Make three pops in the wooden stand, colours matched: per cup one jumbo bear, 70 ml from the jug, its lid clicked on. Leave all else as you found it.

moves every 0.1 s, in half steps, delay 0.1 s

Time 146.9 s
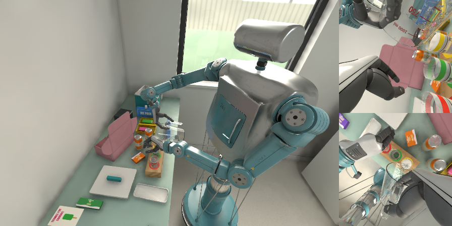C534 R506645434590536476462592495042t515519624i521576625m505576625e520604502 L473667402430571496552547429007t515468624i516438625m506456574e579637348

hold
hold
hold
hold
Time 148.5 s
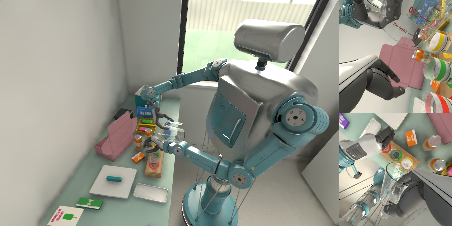C534 R506645434590536476462592495042t515519624i521576625m505576625e520604502 L473667402430571496552547429007t515468624i516438625m506456574e579637348

hold
hold
hold
hold
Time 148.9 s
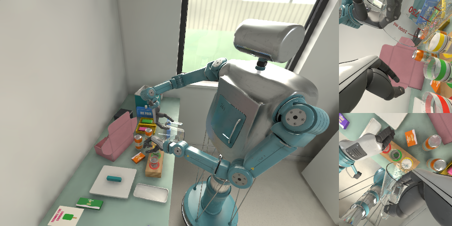C534 R506645434590536476462592495042t515519624i521576625m505576625e520604502 L473667402430571496552547429007t515468624i516438625m506456574e579637348

hold
hold
R510502502498500508500
R522504504496500518500
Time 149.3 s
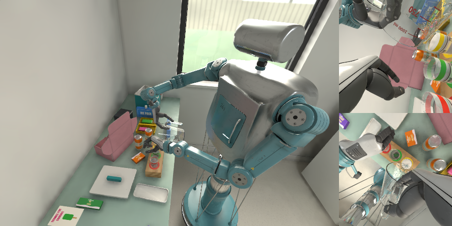C534 R506645434590536476462592495042t515519624i521576625m505576625e520604502 L473667402430571496552547429007t515468624i516438625m506456574e579637348

R532506506496500526500
R538504506496500530500
R540496506494500534500
R540488506492500536500
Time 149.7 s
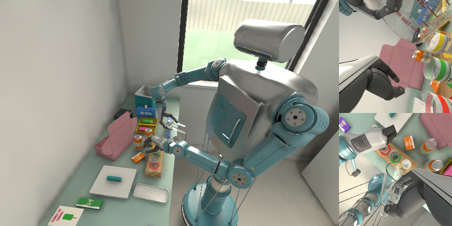C534 R512647435581553475444583492042t515519624i521576626m505576625e526603510 L473667402430571496552547429007t515468624i516438625m506456574e579637348

R538484508492500538500t504531491m499488497
R536482508494502538500
R528478508494504538500
R514474510494506536500
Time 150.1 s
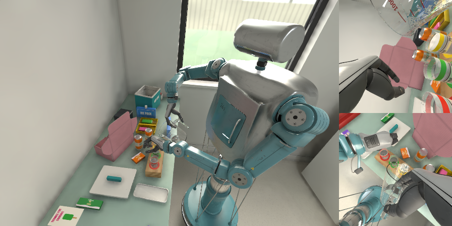C534 R519645437563572471423563490042t516519624i521576626m504576625e534597521 L473667402430571496552547429007t515468624i516438625m506456574e579637348

R474468514496514524500
R436464521498522512500
R412464527500530504500
R412466529500534502500
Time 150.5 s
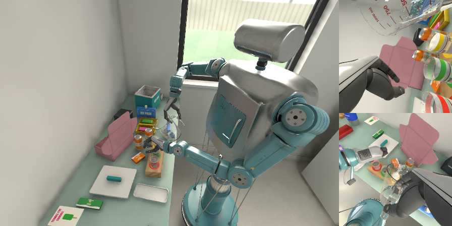C534 R511638440548580463414551498042t516519624i521576626m503576625e537590526 L474667402430571496552547429007t515468624i516438625m506456574e579637348

R424470531500538500500
R438474533502538500500
R450480533502538502500
R460486532502540502500
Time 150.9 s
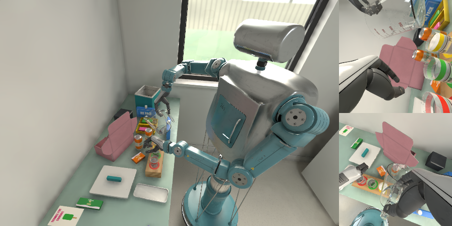C534 R496632446536580453417551522042t516519624i521576626m503576625e537587527 L473667402430571496552547429007t515468624i516438625m506456574e579637348

R470490532500540502500t502531491
R478490530500540502500
R484492530502538504500
R488494530504538504500
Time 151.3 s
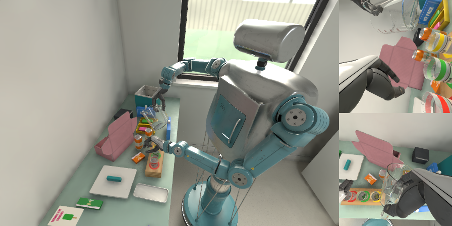C534 R489630452520581444426550545042t516519624i521576626m503576625e539583529 L473667402430571496552547429007t515468624i516438625m506456574e579637348

R492494532502538504500
R496496532502538502500
R498498534504540502500
R500498532504540502500
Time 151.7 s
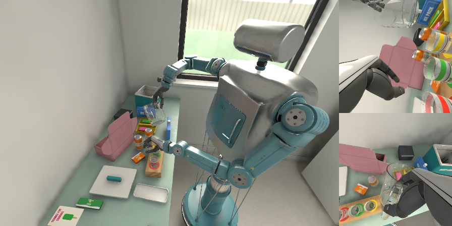C534 R487630459503582443440548564042t516519624i521576626m503576625e541580531 L473667402430571496552547429007t515468624i516438625m506456574e579637348

R500498532504538504500t501531491
R502498532504538504500
R504498536506538502500
R506500536506538502500
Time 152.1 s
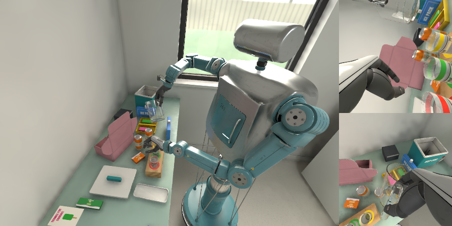C534 R487630466485583446460545580042t515519624i521576626m503576625e543577533 L473667402430571496552547429007t515468624i516438625m506456574e579637348

R508500538506538502500
R508500540508540502500
R509502544508538502500
R509502544508538502500
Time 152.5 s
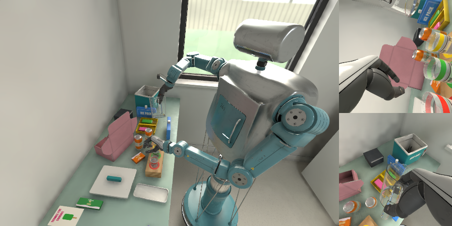C534 R488630476469585458486540591042t515519624i521576626m503576625e544575533 L473667402430571496552547429007t515468624i516438625m506456574e579637348

R511502550510538500500
R511502552512536500500
R508504542510526500500
R504502530508516500500
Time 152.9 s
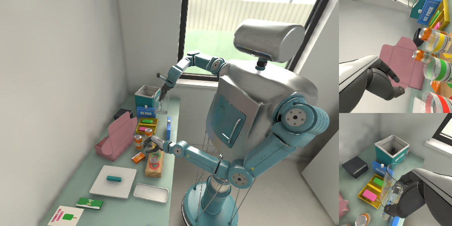C534 R489631485460587471507534594042t515519624i521576626m503576625e545573534 L473667402430571496552547429007t515468624i516438625m506456574e579637348

R502502522506510498500
R502502520506510498500e504506502
R504502520506510498500e508520504
R506502522506510500500e512530502
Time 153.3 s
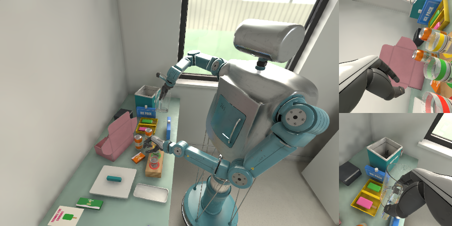C534 R490631491459589479516530594042t515519624i521576626m503576625e546574534 L473667402430571496552547429007t515468624i516438625m506456574e579637348

R506502526506512500500e514526504
R506504542508514498500e518512506
R509506558512516498500e528520508
R513508570516518496500
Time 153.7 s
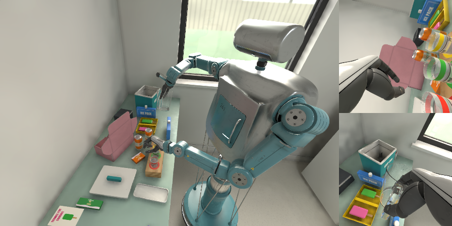C534 R491632498458590486524526593042t515519624i521576626m503576625e549577535 L473667402430571496552547429007t515468624i516438625m506456574e579637348

R517514582518514496500
R517518592520510496500
R521520598522504494500
R523520598522496494500 L500500500
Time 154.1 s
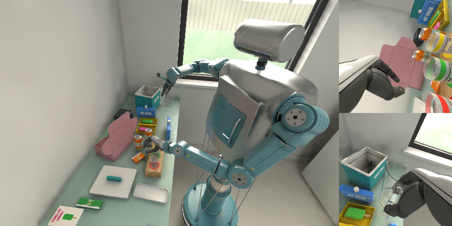C534 R495636516461592500533514593042t515519624i521576626m503576625e559587536 L473667402430571496552547429007t515468624i516438625m506456574e579637348

R523524598520490494500e572518503
R525526596520484496500e574508501
R525526594522480496500e580518495
R525530590520478496500e584538481
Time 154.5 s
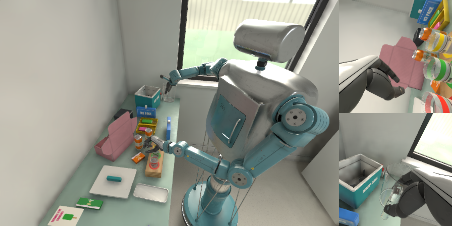C534 R501642539465593511524497597042t515519624i521576626m503576625e579593536 L473667402430571496552547429007t515468624i516438625m506456574e579637348

R523544578518478498500e576552469
R517558560514480500500e556544471
R508572532510488500500e526530482
R500578510504494500500e502524488
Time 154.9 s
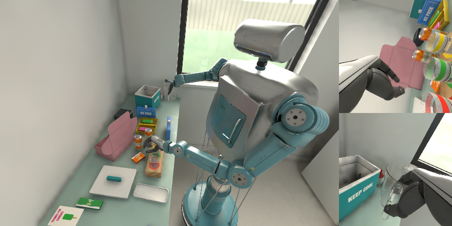C534 R505651552465592516513488598042t515519624i521576626m503576625e590600532 L474667402430571496552547429007t515468624i516438625m506456574e579637348

R496582498e490524488
R498578498e488528486
R500570498e488526486
R500560498e488524488
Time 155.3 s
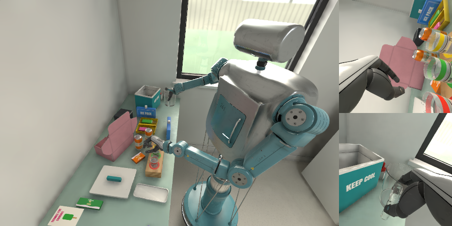C534 R505668553465592516512488599042t515519624i521576626m503576625e589605529 L473667402430571496552547429007t515468624i516438625m506456574e579637348

R498546498
R500532498
R500520498
R500512500
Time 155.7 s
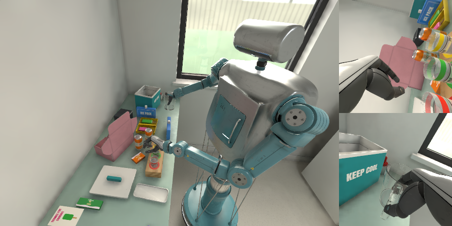C534 R505677553465592516512488599042t515519624i521576626m503576625e587610527 L473667402430571496552547429007t515468624i516438625m506456574e579637348

hold
R500500500
Rt501530491m501488496
hold
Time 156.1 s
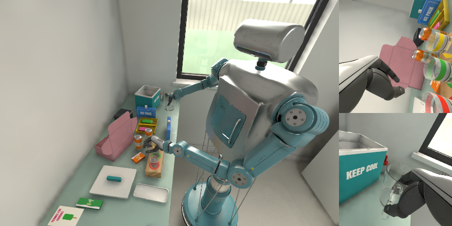C534 R505679553465592515512488599042t515519624i521576626m503576625e587611526 L473667402430571496552547429007t515468624i516438625m506456574e579637348

hold
R500500500
R500502500
hold
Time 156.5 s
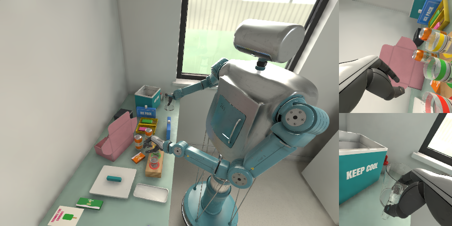C534 R505679553464592516512488599042t514519624i521576626m504576625e587611526 L473667402430571496552547429007t515468624i516438625m506456574e579637348

R500502500
hold
hold
Rt501520496i500488498m500492498 L524494492
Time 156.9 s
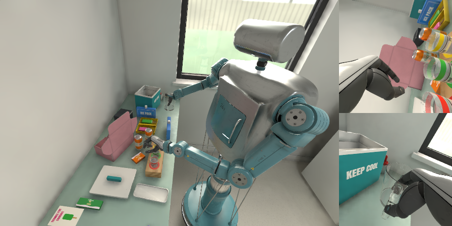C534 R505679553464592516512488599042t514519624i521576626m504576625e586611526 L473667402430571496552547429007t515468624i516438625m506456574e579637348

R500502500t500505500i500497500m500498500 L552488483
Rt500499500i500501500m500501500 L576484471
Rt500499500i500502500 L588480461
Rt500499500i500502500m500502500 L585478445
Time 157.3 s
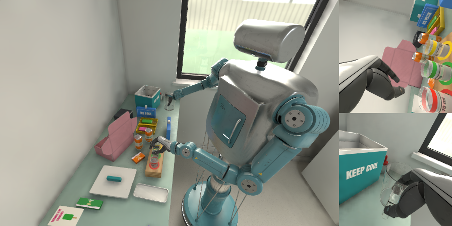C534 R505679553465592516512487599045t514517625i521577626m504578625e586611526 L485664398430571496552547428007t515468624i516438625m506456574e588640343

R500498498t500498500i500502500m500502500 L577478431
R500474498t500492500i500506500m500507500 L565480417
R500446500t501488500i500513500m500513500e508472516 L553482407
R500424500t501491500i500510500e510462522 L545484403
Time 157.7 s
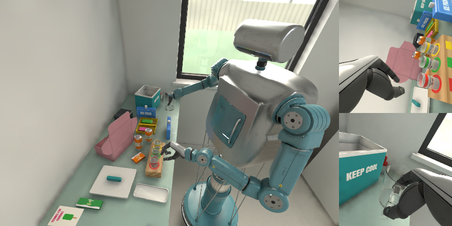C534 R505675552464592516512488599055t514513625i521582626m504583625e587610526 L500660383430571496552547428007t515468624i516438625m506456574e603640328

R500416500i500504500m500504500e512464520 L543484401
R500424500i500499500m500498500e512472514 L541484402
R498440500i500498500e508480510 L539484406
R500466500e504488506 L531486424
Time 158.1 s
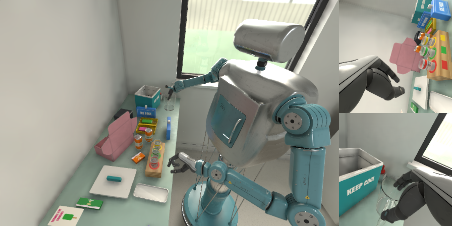C534 R505659552464592516512488599068t515506625i521589626m504589625e590603530 L509656363430571496552547428007t515468624i516438625m506456574e613631309

L523492446
L512496472
hold
hold
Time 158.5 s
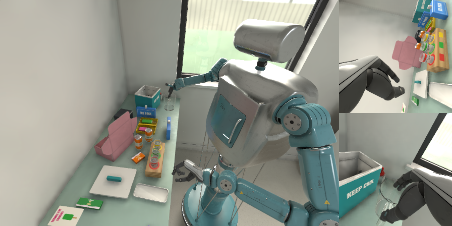C534 R505657552465592516512488599067t515505625i521588626m504588625e590602531 L514655353430571497552547428007t515468624i516438625m506456574e619623299

L500500500
hold
hold
hold
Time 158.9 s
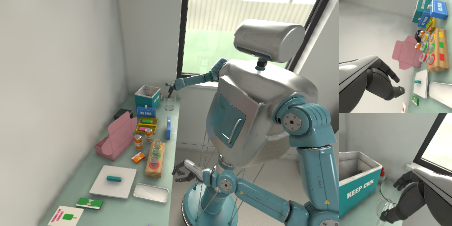C534 R505657552465592516512487599067t515505625i521588626m504588625e590602531 L514655353430571496552547428007t515468624i516438625m506456574e620623299

Rt501499500i500502500m500494499
Rt501493500i498508500m500478490
Rt501487500i496514499m501460469
Rt500485499i495514498m502464460
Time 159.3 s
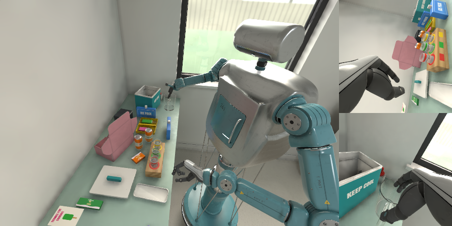C534 R505657552465592516512487599066t515502625i520593626m504573620e590602531 L514655353430571496552547428007t515468624i516438625m506456574e620623299

Rt500489498i496510498m502479461
hold
hold
Rm500500497
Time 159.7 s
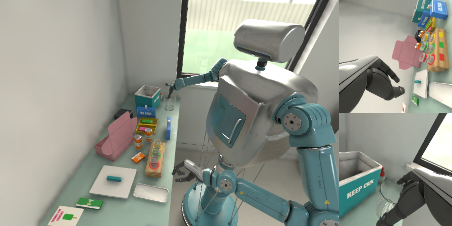C534 R505657552465592516512487599071t515488623i515605624m506543576e590602531 L514655353430571496552547428007t515468624i516438625m506456574e620623299

hold
Rt500504501i500498501
R500480500t500511501i500493501
R498454500t500516501i500488501
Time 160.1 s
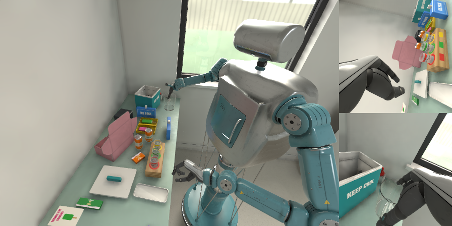C534 R505656552465592516512488599068t515490623i515603625m506544575e590602531 L514655353430571496552547428007t515468624i516438625m506456574e620623299

R500440500t500514500i500488500e510506494
R500440500t500512500i500488500e508510492
R500460500t500513500i500488500
R500484500t500514500i500487500
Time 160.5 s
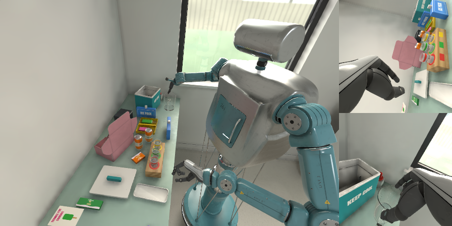C534 R505645552464592516512488599043t516507624i515588625m506544575e592602530 L514655353430571496552547428007t515468624i516438625m506456574e620623299

Rt500513500i500488500
Rt500510500i500488500
Rt500499500i500498500
Rt500507498i501490498m500500498
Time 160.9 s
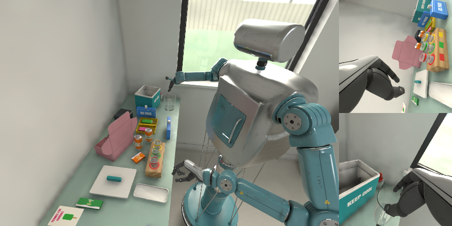C534 R505644552465592516512488599021t515522624i515573625m506544575e592602530 L514655353430571496552547428007t515468624i516438625m506456574e620623299

Rt500501500i500497500m500500499e502508496
Rt500503500m500499500e504538478
R500498500t500501500i500499500m500500501e502568458
Rt500512498i501488497m500500498e497580444
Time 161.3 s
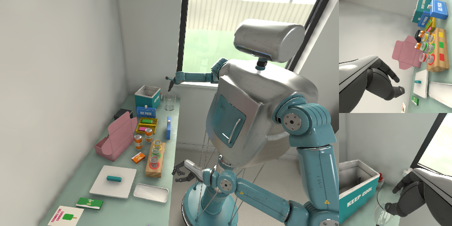C534 R505644553465592516512488599017t515524624i516569625m506543574e592605528 L514655353430571496552547428007t515468624i516438625m506456574e620623299

Rt500501500i499500500m500501500e491578438
Rt500505499i500495499m500500499e485574434
Rt500495501i499506501m500500502e477570430
Ri500504501e471566428
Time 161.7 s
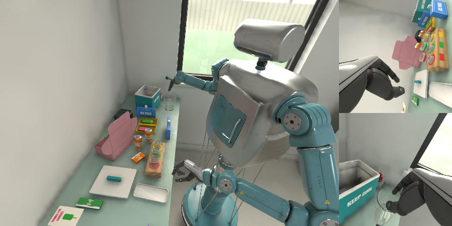C534 R505644553465592516511488599010t516529623i516564624m506544573e589625512 L514655353430571496552547428007t515468624i516438625m506456574e620623299

Re465560426
Re459552424
Re465536440
R500502500
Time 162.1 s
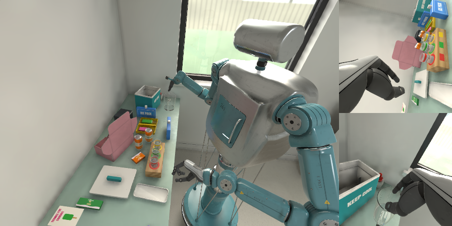C534 R505644552464592515511488599016t515525624i516569625m506544575e583634501 L514655353430571496552547428007t515468624i516438625m506456574e620623299

hold
hold
hold
hold
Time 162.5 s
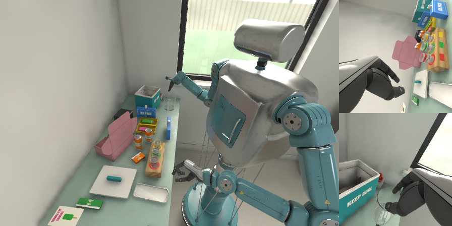C534 R505644553465592516512488599016t515525624i516569625m506544575e581636497 L514655353430571496552547428007t515468624i516438625m506456574e620623299

B499498501
B496492506
B492483513
B487473521
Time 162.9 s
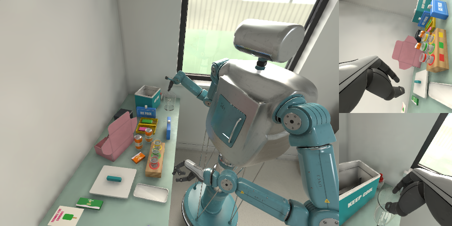C534 R503643553464592516510487599016t515525624i516569625m506544575e581636499 L515655354430571496553547429007t515468624i516438625m506456574e621623301

B482464528
B479456534
B476449539
B474444543
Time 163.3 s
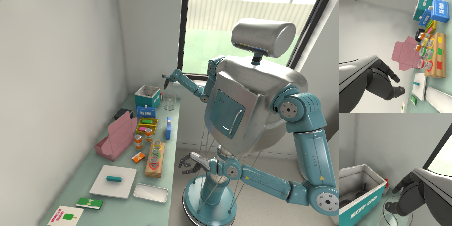C534 R494644563463592512501487599016t515525624i516569625m506544575e576636513 L523655365431571489559547434007t515468624i516438625m506456574e632623319

B473441545
B472440546
B473441546
B474443545
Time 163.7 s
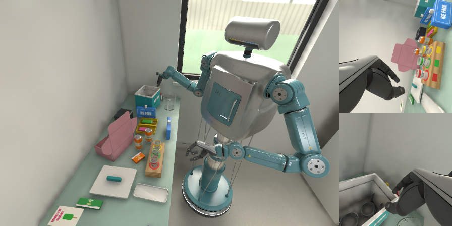C534 R477644575462592507488487598016t515525624i516569625m506544575e566636537 L533655383433571480567547443007t515468624i516438625m506456574e647623352

B475447542
B477453537
L500500498 B481460531
L500500496502500500500 B485468525
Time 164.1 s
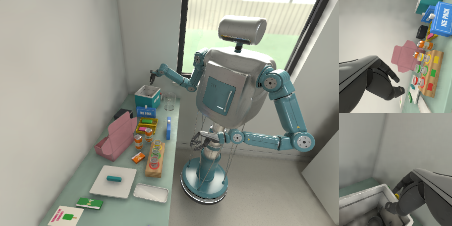C534 R461644584461592502476488596016t515525624i516569625m506544575e553636557 L540654400436571471574547451007t515468624i516438625m506456574e658623384

B489477518
B494487510
hold
hold
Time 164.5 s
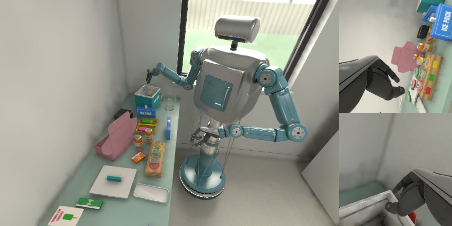C534 R454644586461592500471488595016t515525624i516569625m506544575e546636566 L542654407437571469576547455007t515468624i516438625m506456574e661623399

hold
hold
hold
hold
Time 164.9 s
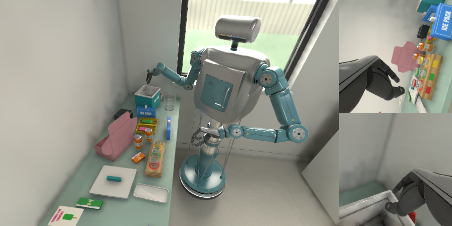C534 R454644586461592500471487595016t515525624i516569625m506544575e546636565 L542654406437571469576547455007t515468624i516438625m506456574e660623398

hold
R522498516498506500500
R544496533496514500500
R567496549494520502500
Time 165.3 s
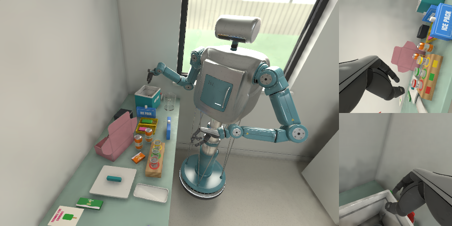C534 R457643588461592501474488596016t515525624i516569625m506544575e547636565 L542655406437571469576547455007t515468624i516438625m506456574e660623399

R581494557492524502500e554500501
R587492563492526502500e556498503
R587492565492526502500e550498499
R587498563492526500500e548498495
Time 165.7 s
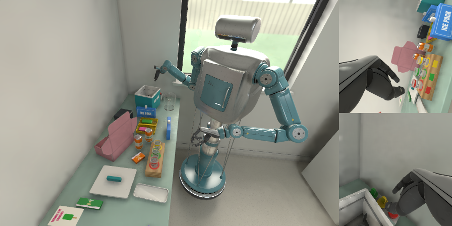C534 R474642600460591502491493599016t515525624i516569625m506544575e558636565 L542655406437571469576547455007t515468624i516438625m506456574e660623399

R583506561492526500500e546496493
R563536553492522500500e542500484
R540570542494518500500e536506472
R512592524498510500500e522510466
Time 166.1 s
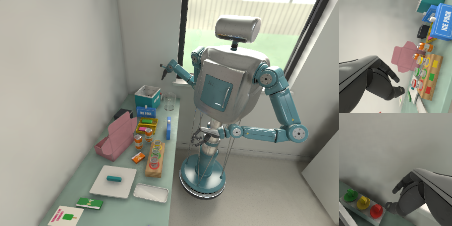C534 R489647612460591503508500600016t515525624i516569625m506544575e567636563 L542654406437571469576547455007t515468624i516438625m506456574e660623399

R492596510e508510468
R486582502e500510474
R488560500e498506482
R494532500
